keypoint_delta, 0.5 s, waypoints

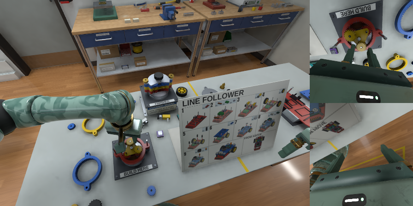R 496 452 154, 0 99 -11, 100 0 1, 110. L -99 476 218, 0 100 1, -99 0 14, 36. Base. Head 0 50. Camera 567, 0 77 64, 100 0 0

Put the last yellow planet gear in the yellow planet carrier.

L412455537500499520501500476 B500500500 E499501
